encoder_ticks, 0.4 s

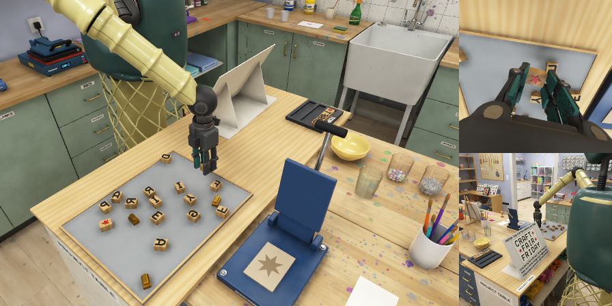R joints 131 47 19 107 110 48 -44, 684 -414 97, 0 -1 -100, 98 -19 0, 33. Torso joints 755. Base. Camera 1212 -1014 770, -46 64 -62, 81 58 0
3536,2583,2259,3270,3296,2596,1551,33,755,0,0,2048

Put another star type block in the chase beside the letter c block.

3467,2436,2352,3267,3328,2567,1665,24,756,0,0,2048
